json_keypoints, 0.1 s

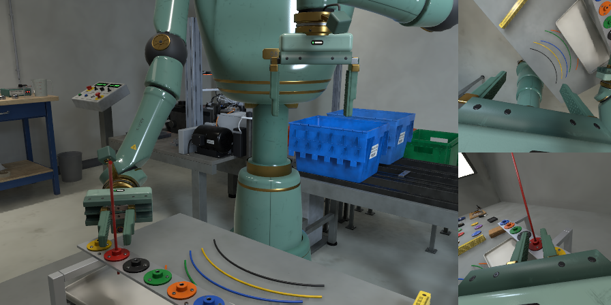R 531 -264 135, 97 22 -14, 22 -98 1, 24. L 410 42 315, 0 0 -100, 0 -100 0, 110. Camera 1086 -68 404, -97 -4 -24, -4 100 0
{"right": {"points": [414.9, -290.2, 151.2, 526.0, -242.4, 134.5, 535.8, -285.6, 134.9]}, "left": {"points": [409.7, 42.4, 435.2, 409.5, -22.5, 315.2, 409.5, 107.5, 315.2]}}

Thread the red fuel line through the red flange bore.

{"right": {"points": [415.2, -290.5, 151.4, 526.2, -242.6, 134.5, 536.0, -285.8, 134.8]}, "left": {"points": [409.6, 42.5, 435.3, 409.6, -22.4, 315.3, 409.5, 107.6, 315.3]}}
